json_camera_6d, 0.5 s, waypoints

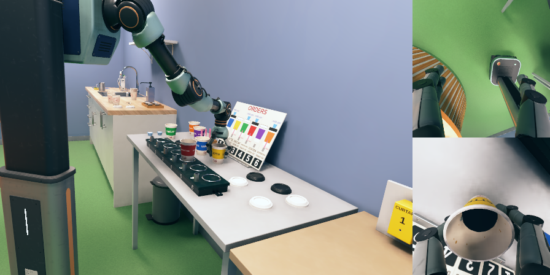R 59 84 1384, -7 97 24, -92 -16 35, 55, tips 0 -39 145, 12 33 146, -12 33 146. L -801 -157 1358, -7 97 24, 98 11 -17, 126, tips 0 75 145, 12 -74 147, -12 -74 147. Base. Camera 459, 7 -97 -24
{"right": {"position": [0.059, 0.084, 1.384], "rotation": [-0.380, 0.197, -0.904, -0.922, -0.159, 0.353], "gripper": 0.055, "thumb": [0.000, -0.039, 0.145], "index": [0.012, 0.033, 0.146], "middle": [-0.012, 0.033, 0.146]}, "left": {"position": [-0.801, -0.157, 1.358], "rotation": [0.189, -0.228, 0.955, 0.980, 0.112, -0.167], "gripper": 0.126, "thumb": [0.000, 0.075, 0.145], "index": [0.012, -0.074, 0.147], "middle": [-0.012, -0.074, 0.147]}, "base": [0.000, 0.000, 0.000]}

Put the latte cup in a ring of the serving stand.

{"right": {"position": [0.056, 0.064, 1.379], "rotation": [-0.379, 0.204, -0.903, -0.923, -0.158, 0.352], "gripper": 0.041, "thumb": [0.000, -0.034, 0.145], "index": [0.012, 0.028, 0.146], "middle": [-0.012, 0.028, 0.146]}, "left": {"position": [-0.800, -0.158, 1.358], "rotation": [0.189, -0.229, 0.955, 0.980, 0.112, -0.167], "gripper": 0.126, "thumb": [0.000, 0.075, 0.145], "index": [0.012, -0.074, 0.147], "middle": [-0.012, -0.074, 0.147]}, "base": [0.000, 0.000, 0.000]}
